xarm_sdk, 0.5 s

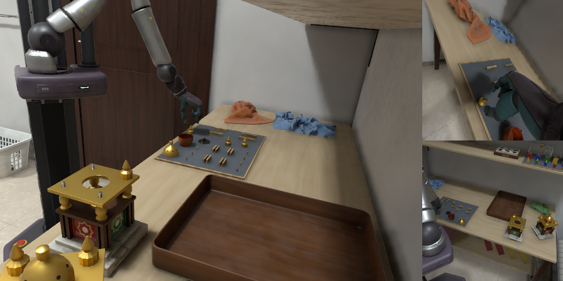R 189 507 69, 0 0 -100, 26 97 0, 23, tips 15 21 124, 15 73 125, 6 44 74, -10 40 66, -22 39 59. Camera 1263 -113 472, -77 52 -37, 53 84 8
arm.set_servo_cartesian([188.7, 507.3, 68.8, 179.9, -0.1, 165.0])
arm.set_gripper_position(201)
arm.move_thumb(14.5, 21.0, 124.0)
arm.move_index(15.0, 73.4, 125.3)
arm.move_middle(5.9, 44.0, 74.0)
arm.move_ring(-9.9, 39.9, 65.8)
arm.move_little(-21.7, 39.3, 59.1)

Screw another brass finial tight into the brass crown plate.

arm.set_servo_cartesian([189.5, 507.2, 28.7, 179.8, -0.1, 165.0])
arm.set_gripper_position(199)
arm.move_thumb(14.7, 21.2, 124.1)
arm.move_index(14.9, 73.2, 125.3)
arm.move_middle(6.0, 44.3, 73.2)
arm.move_ring(-9.9, 39.9, 65.7)
arm.move_little(-21.5, 39.2, 59.1)
